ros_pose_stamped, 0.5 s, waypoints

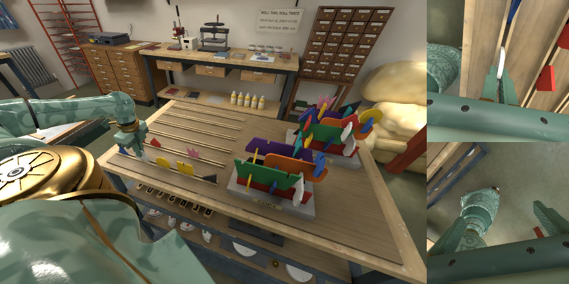R 353 -289 293, 0 0 -100, 0 -100 0, 110. L 232 596 64, 0 0 -100, 90 43 0, 5. Base. Head 46 41. Camera 117 61 523, 52 54 -66, 72 -69 0
right_pose: {position: {x: 0.3535, y: -0.2895, z: 0.2928}, orientation: {x: -1.000, y: 0.000, z: 0.000, w: 0.000}}
right_gripper: {position: 0.1100}
left_pose: {position: {x: 0.2321, y: 0.5960, z: 0.0639}, orientation: {x: -0.535, y: -0.845, z: -0.001, w: 0.002}}
left_gripper: {position: 0.0055}
base: {forward: 0.0000, left: 0.0000, turn_left: 0.000}
head: {pan: 0.803, tilt: 0.715}

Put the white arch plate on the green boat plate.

right_pose: {position: {x: 0.3536, y: -0.2893, z: 0.2928}, orientation: {x: -1.000, y: 0.000, z: 0.000, w: 0.000}}
left_pose: {position: {x: 0.2333, y: 0.5949, z: 0.0880}, orientation: {x: -0.536, y: -0.845, z: -0.002, w: 0.001}}
left_gripper: {position: 0.0000}
base: {forward: 0.0001, left: 0.0000, turn_left: 0.000}
